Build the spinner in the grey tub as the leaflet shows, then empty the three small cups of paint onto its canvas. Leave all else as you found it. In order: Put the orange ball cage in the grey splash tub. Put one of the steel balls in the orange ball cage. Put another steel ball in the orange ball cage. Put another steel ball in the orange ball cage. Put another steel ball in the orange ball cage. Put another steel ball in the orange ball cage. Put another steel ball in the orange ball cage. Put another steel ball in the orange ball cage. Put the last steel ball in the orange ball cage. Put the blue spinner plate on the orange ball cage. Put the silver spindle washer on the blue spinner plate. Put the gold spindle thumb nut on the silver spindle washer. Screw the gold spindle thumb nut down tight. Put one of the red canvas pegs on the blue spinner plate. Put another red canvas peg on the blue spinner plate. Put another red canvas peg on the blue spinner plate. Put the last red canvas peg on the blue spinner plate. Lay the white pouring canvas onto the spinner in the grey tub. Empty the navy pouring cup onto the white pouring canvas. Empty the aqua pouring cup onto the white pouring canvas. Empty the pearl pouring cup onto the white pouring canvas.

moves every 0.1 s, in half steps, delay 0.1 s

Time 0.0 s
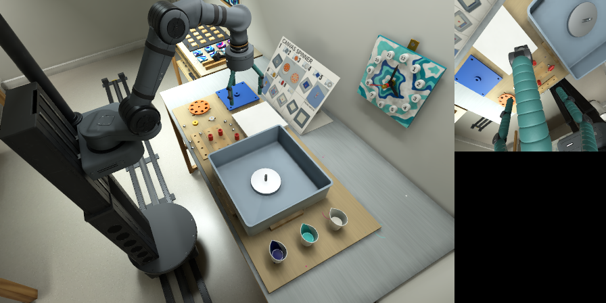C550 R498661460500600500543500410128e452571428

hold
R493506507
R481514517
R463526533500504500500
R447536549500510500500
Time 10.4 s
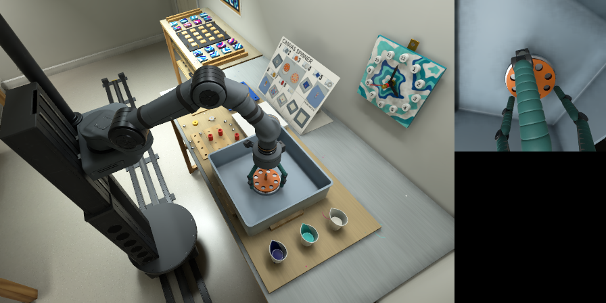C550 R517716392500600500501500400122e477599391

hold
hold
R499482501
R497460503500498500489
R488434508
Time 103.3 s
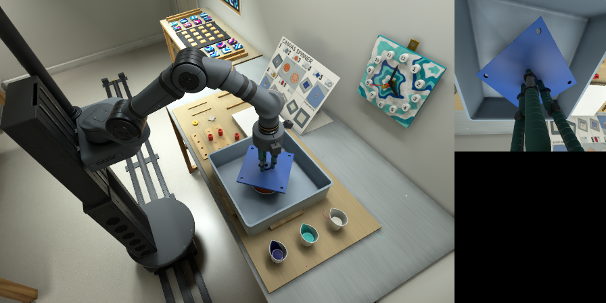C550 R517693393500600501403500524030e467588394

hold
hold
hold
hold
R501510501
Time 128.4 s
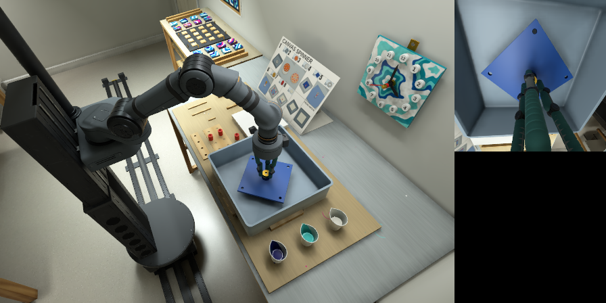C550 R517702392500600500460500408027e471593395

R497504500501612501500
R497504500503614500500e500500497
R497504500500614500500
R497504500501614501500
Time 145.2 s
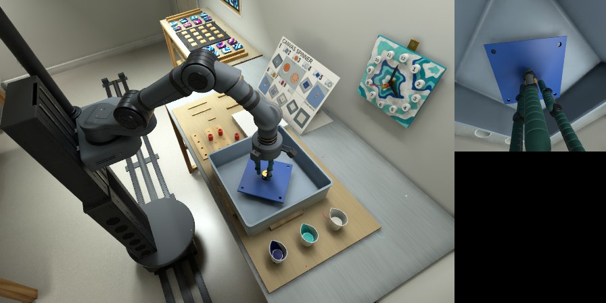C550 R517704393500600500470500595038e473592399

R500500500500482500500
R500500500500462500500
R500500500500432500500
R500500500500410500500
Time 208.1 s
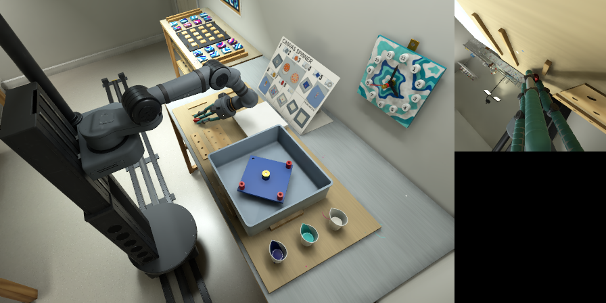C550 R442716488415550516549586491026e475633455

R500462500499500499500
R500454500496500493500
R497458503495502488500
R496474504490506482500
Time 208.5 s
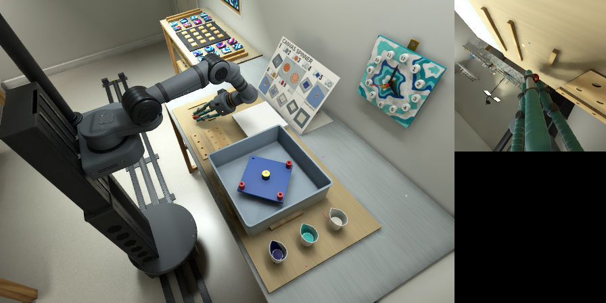C550 R443710488417553516552585489026e475624455

R494492502486508475500
R494502502483508469500
R496504504485508468500
R496502504485508468500
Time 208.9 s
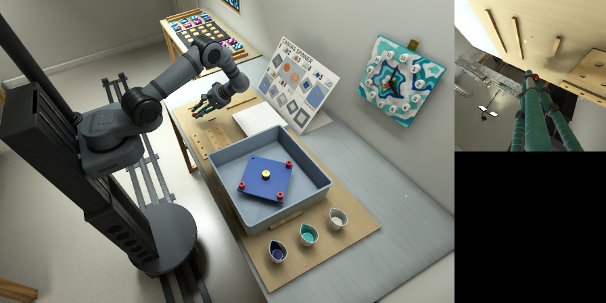C550 R441707488428568515565573479026e469608456

R496502504484510466500
R496502504484510466500
R496502504485508468500
R496502504485508468500
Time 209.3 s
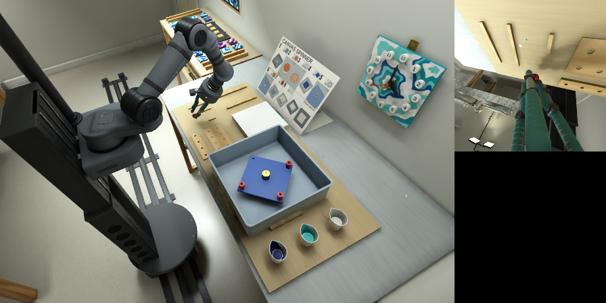C550 R440707489448585511578552466026e458594459

R496502504484508466500
R494502502482508468500
R494502502482510468500
R497502503484510466500
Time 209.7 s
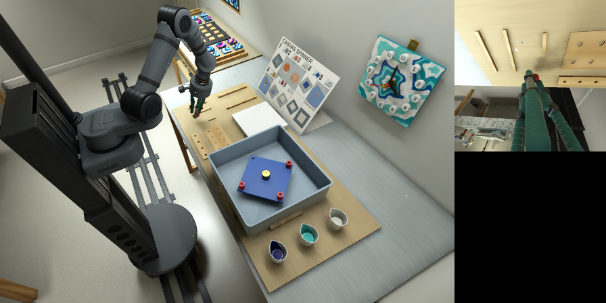C550 R439708490471596502586527456026e446585465

R497500503484510466500
R494500502484510466500
R494500502482510468500
R494500502482508468500
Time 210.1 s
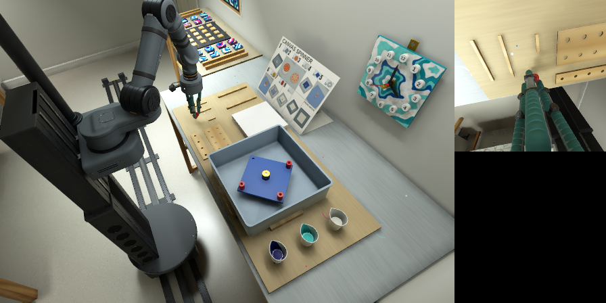C550 R438708490494600492585501448026e433581473

R496500501484510466500
R496500501484510464500
R497500500482510465500
R499498501484510466500
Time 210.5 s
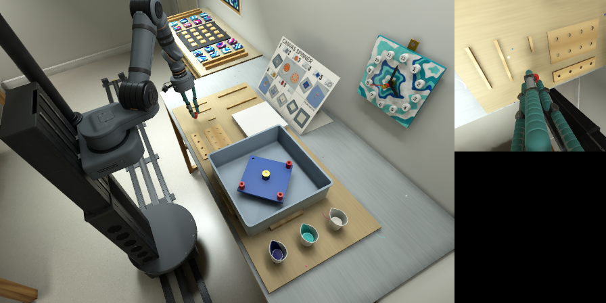C550 R437708490517597480579475444026e420583482

R499498501486508469500
R499498501490506477500
R497498500494504484500
R500500500496502493500
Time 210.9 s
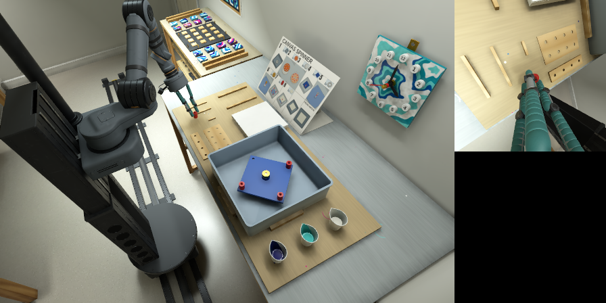C550 R436708491535588469568453443026e410588490

R501500499
hold
hold
hold
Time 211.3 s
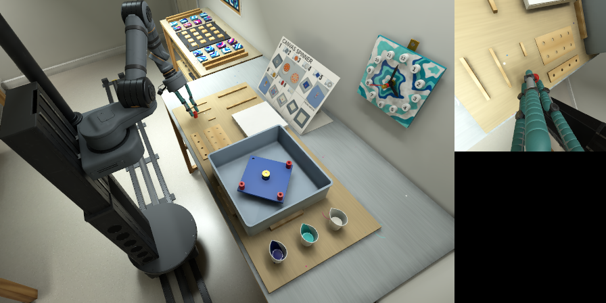C550 R436707491538587467566450443026e408590492

R497510500500500497500
R497522500499498496500
R497526500
R497524500500498497500
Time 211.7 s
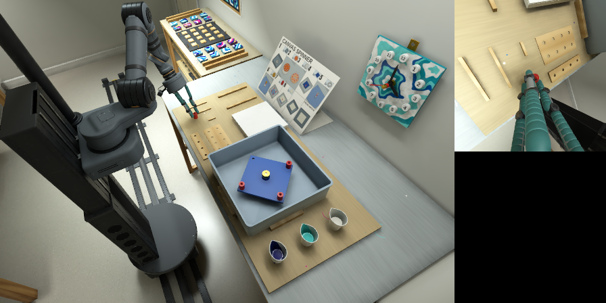C550 R436710491539586467565449444026e407592493

R499518499
R500512500
R500508500
hold
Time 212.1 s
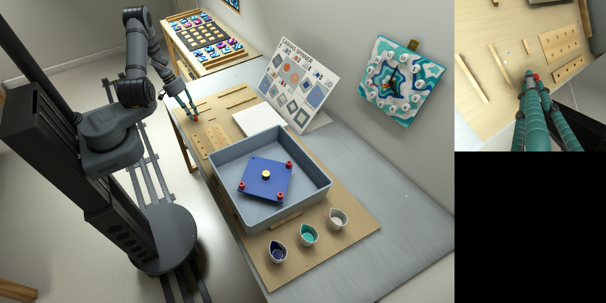C550 R436714491541585467565448445026e406595495

hold
R500500500501500501510
R500500500501500501509
hold
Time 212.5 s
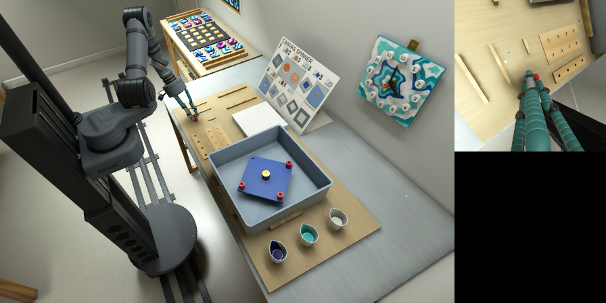C550 R436714491541586468565448444027e406596495

hold
R500500500
hold
hold
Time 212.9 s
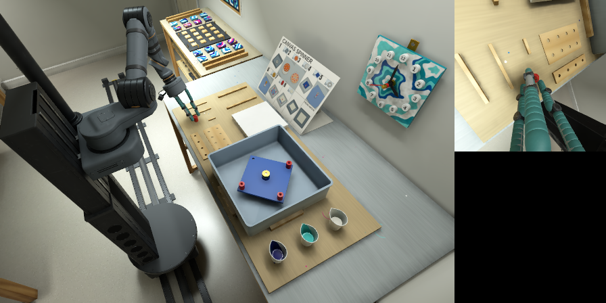C550 R436714491540586468565448444035e406595495

hold
R496488504
R490474509
R484466512
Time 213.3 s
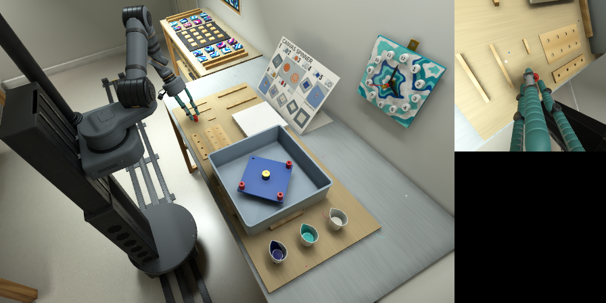C550 R435712491540586468565449444035e406595495

R485462510
R490464509
R494468505
R497480503
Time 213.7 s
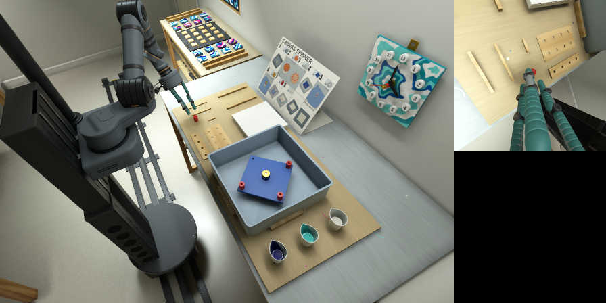C550 R432705493540586468565449444035e404589492

hold
R501500499499500499500
hold
R500500500
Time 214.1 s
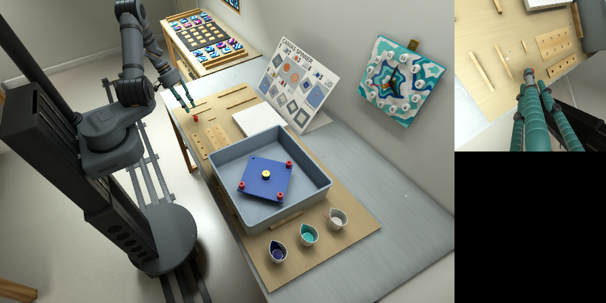C550 R432703494541585468565448444035e403587491

R499492501501500501500
R499482501504500504500
R500474500508500512500
R499472499513500518500
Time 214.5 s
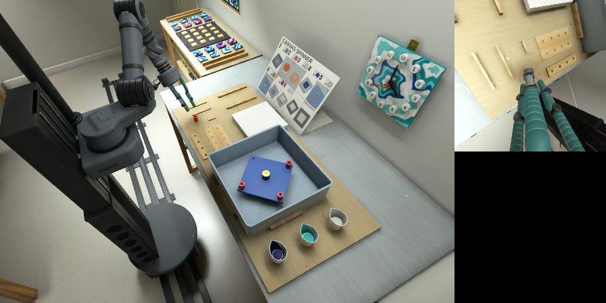C550 R432700494539587470566451444035e404585490

R500472500514500519500
R503478497512500516500
R510496494512500516500
R515514490514500519500
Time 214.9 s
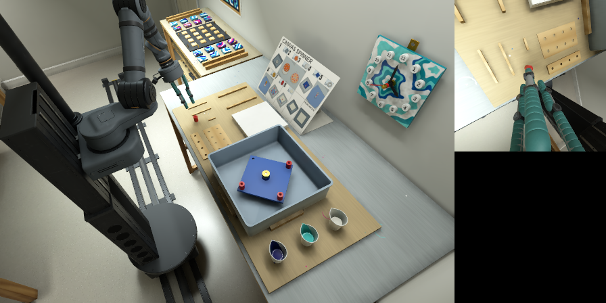C550 R432695493527594479572466439035e410576479

R519526486517502522500
R519530483520502525500
R518530484520500525500
R518528487517500522500
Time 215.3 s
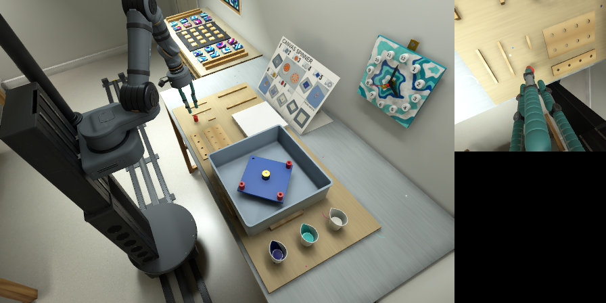C550 R436701490511599491575486436035e421575472

R515522490512500516500
R512516495508500509500
R506508498504500504500
hold
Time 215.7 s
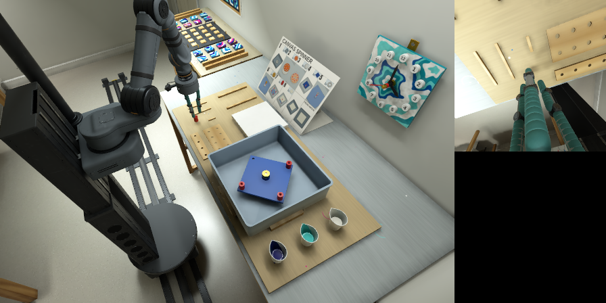C550 R439705489501600500576499435035e430577468

hold
hold
hold
R496512498
R494524500
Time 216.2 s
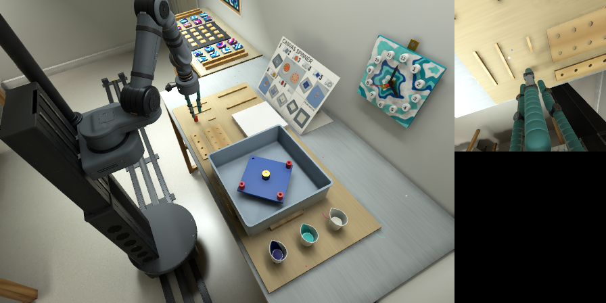C550 R439705488500600500576500435035e431577468

R496532501
R499534501
R499532499
R499526499
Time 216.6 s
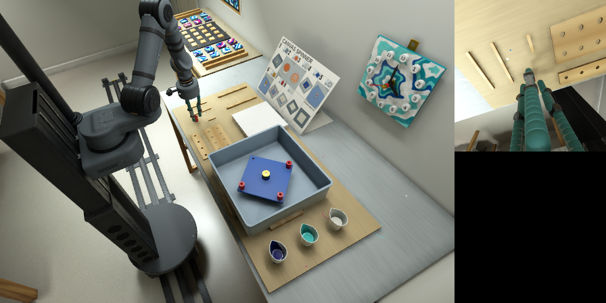C550 R438712488500600499576500435035e432581473

R500514500
hold
hold
hold
R500500500500500500479
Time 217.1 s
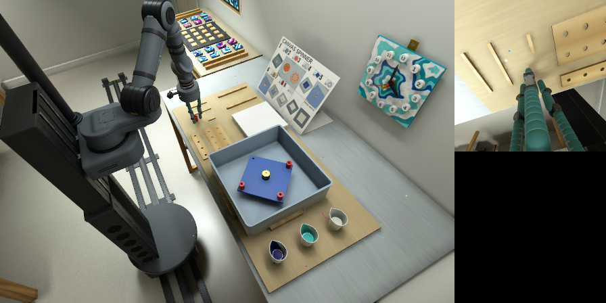C550 R438715488500600500576500435035e433584475

hold
hold
hold
hold
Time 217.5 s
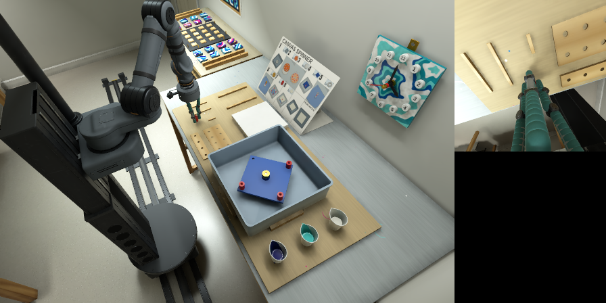C550 R438715488500600500576500435021e433584475

hold
hold
R500500500500500500492
hold
hold
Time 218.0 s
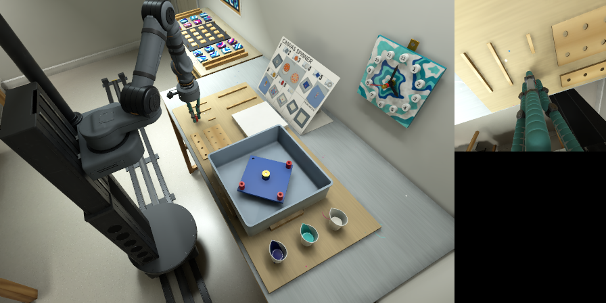C550 R438715488500600500576500435020e433584475

hold
hold
R500482500
R503462497
R515444484
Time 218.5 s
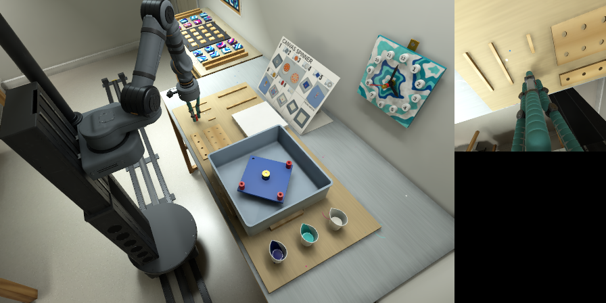C550 R438712488500600500576500435020e432583474

R530436468
R548440449
R560448436
R565456429
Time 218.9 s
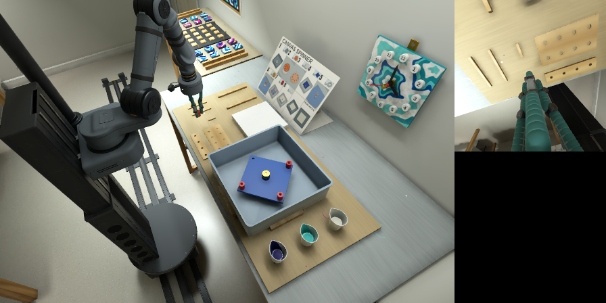C550 R446700480500600500576500435020e434573461

R567462427
R568468426
R571472426
R571474426
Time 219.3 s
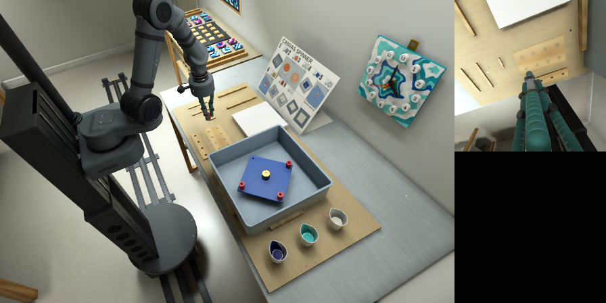C550 R460692465500600500576500435020e440568443

R570474425
R571476423
R571480423
R572484425
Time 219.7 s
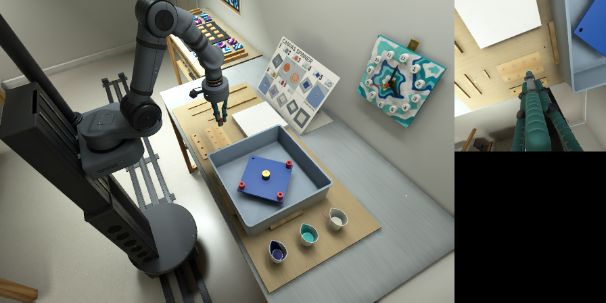C550 R475686448500600500576500435020e445566429

R572486425
R571492423
R571500423
R570512425
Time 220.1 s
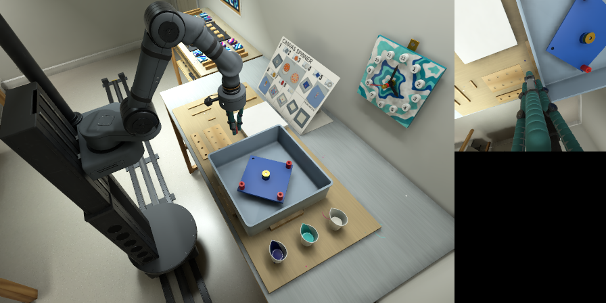C550 R491684432499600500576501435020e452568418

R568526429
R555546441
R541560458
R523556477
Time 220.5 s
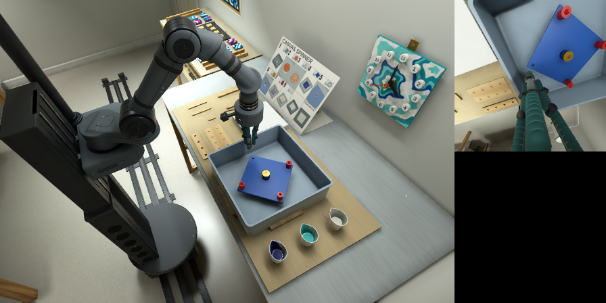C550 R504691418499600500576501435020e462575410

R509542492
R500522500
hold
hold
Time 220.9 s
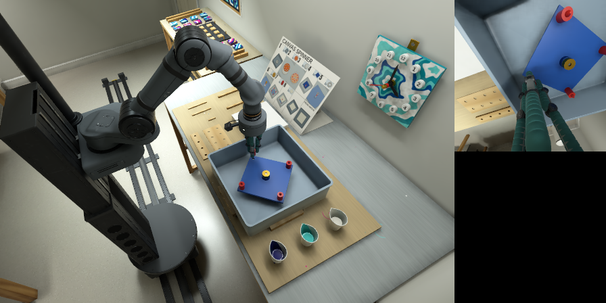C550 R506699416500600500576500435020e468581409

hold
R500500500
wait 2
R500514500
R501528499
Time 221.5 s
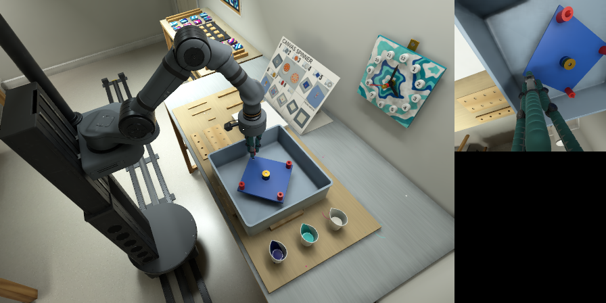C550 R506699416500600500576500435020e468580409

R503528500
R503520500
R500512500
R500510500
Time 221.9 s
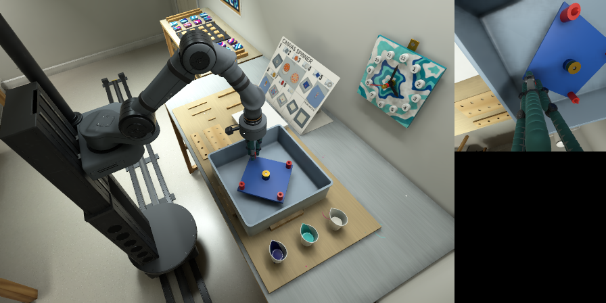C550 R506704416500600500576500435020e471584409

R500510500
R500510500
R500506500
hold
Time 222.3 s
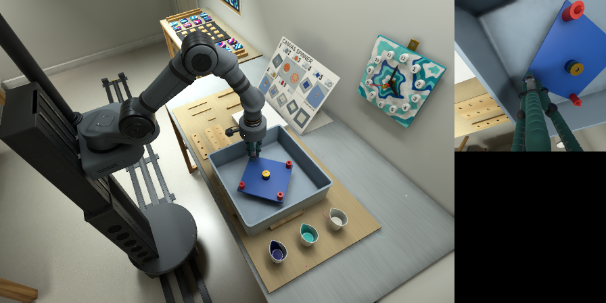C550 R506706416500600500576500435020e472585409

hold
R500502500500500500511
hold
hold
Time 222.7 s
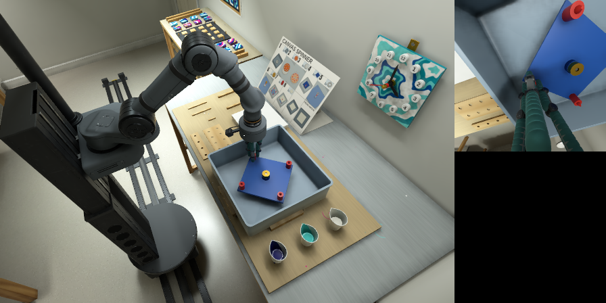C550 R506706416500600500576500435023e472585409

hold
hold
hold
R500488500
R500472500
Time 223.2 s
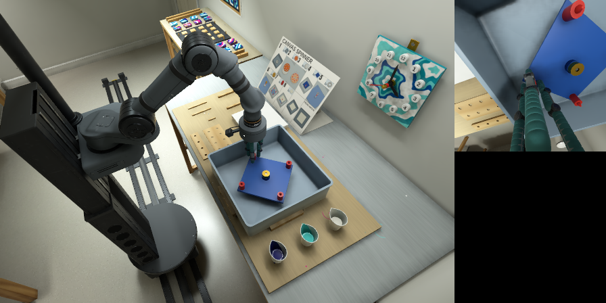C550 R506706416500600500576500435031e472585409

R500454500
R500440500
R500436500
R500440500
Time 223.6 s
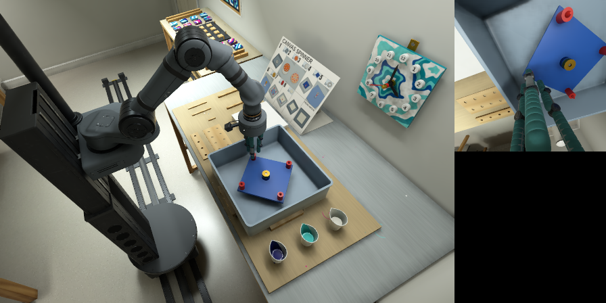C550 R506697416500600500576500435031e467580409

R500454500
R500470500
R500486500
hold
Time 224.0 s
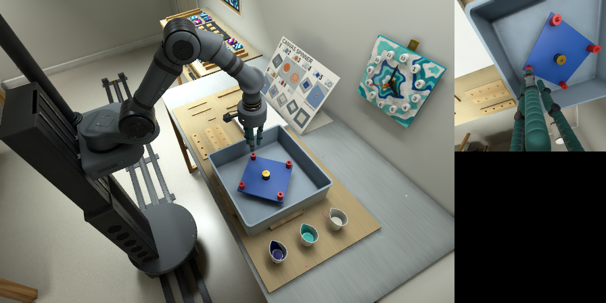C550 R506687416500600500576500435031e462575408

hold
hold
B500503500
B500511500
B500523499
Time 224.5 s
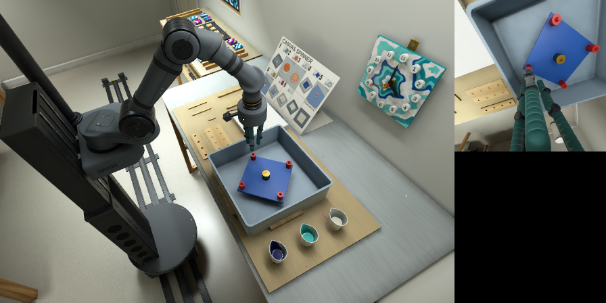C550 R506686416500600500576500435031e462574408

B500535499
B500545499
R498498504 B500554499
B499560498
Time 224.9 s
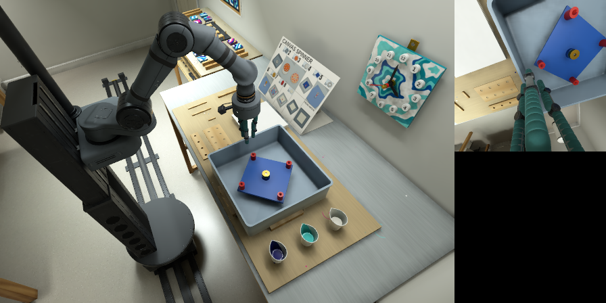C550 R500686428500600500576500435031e456575420

B499564498
B500565498
B500564499
B499561499
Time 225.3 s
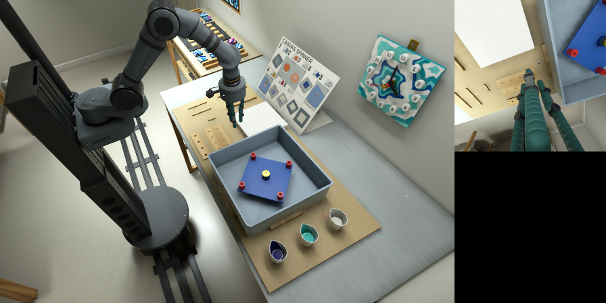C550 R488686452500600500576500435031e444574444

B499556498
B499549498
B499540499
B500529500
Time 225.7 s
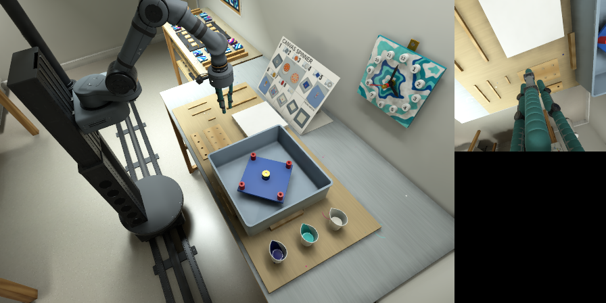C550 R477686473500600500575500434031e433574466

B500517500
hold
hold
hold
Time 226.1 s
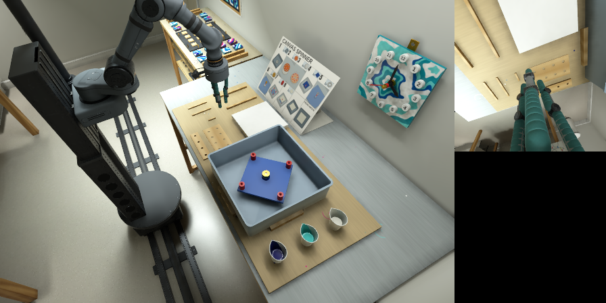C550 R473686481500600499575499434031e429574473

hold
hold
hold
hold
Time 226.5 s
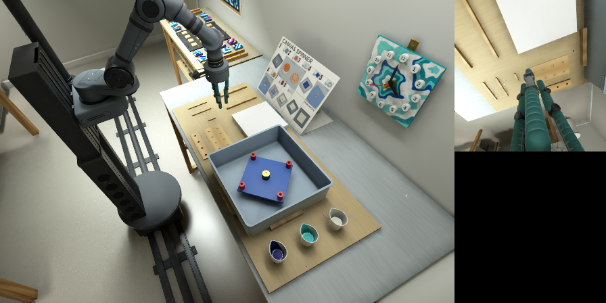C550 R474686481500600500575500434031e430574473

hold
hold
R504502499500504500500
R507504496500508497500
